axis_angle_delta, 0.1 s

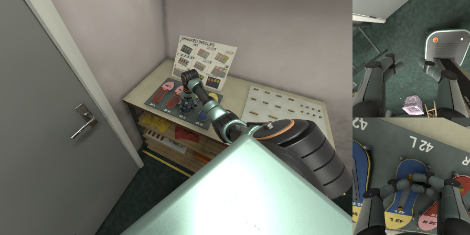R 540 -441 868, 0 0 -100, 69 72 0, 4, tips 0 -12 130, 12 11 131, -12 7 130. L 207 290 774, -3 13 -99, -11 -99 -12, 30, tips 0 24 145, 12 -23 147, -12 -23 147. Base. Head -36 52. Camera 113 -45 1512, 50 -36 -79, -59 -81 0

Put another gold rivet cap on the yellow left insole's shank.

right position: 0.0 0.0 0.0; gripper: 0.6; thumb: 0.0 -0.1 0.0; index: 0.0 0.2 0.0; middle: 0.0 0.2 0.0
left rotation: 0.18 -0.98 0.06 0.1; gripper: 3.0; thumb: 0.0 0.0 0.0; index: 0.0 0.0 0.0; middle: 0.0 0.0 0.0
base: 0.0 0.0 0.0
